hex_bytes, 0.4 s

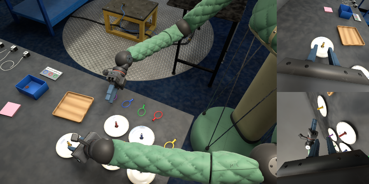R -132 751 573, -30 35 -89, 26 92 28, 24. L -262 794 374, -71 58 40, 50 2 87, 34. Camera 887, 0 77 63, 100 0 0

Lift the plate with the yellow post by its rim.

7FC83885F803833797C748007D78B67BD7887F3B04
